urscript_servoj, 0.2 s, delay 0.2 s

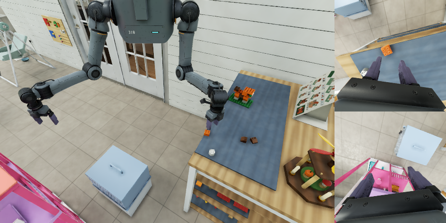R joints 16 15 41 74 1 -96 -44, 415 -602 947, 0 0 -100, 0 100 0, 94. L joints 6 -5 35 100 -32 -104 35, 406 402 957, 0 1 -100, -61 79 1, 49. Torso joints 611. Base. Camera 1065 198 1698, -71 -6 -70, -6 100 -2
servoj([0.2803, 0.2573, 0.7196, 1.2933, 0.0104, -1.6716, -0.7667]) # right
rq_move(0) # right
servoj([0.0979, -0.0840, 0.6036, 1.7471, -0.5639, -1.8162, 0.6130]) # left
rq_move(123) # left
set_torso([0.611])
set_base([0.000, 0.000, 0.0000])

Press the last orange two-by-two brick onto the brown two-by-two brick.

servoj([0.0697, -0.0750, 0.5683, 1.6833, -0.6508, -1.7412, 0.4864]) # left
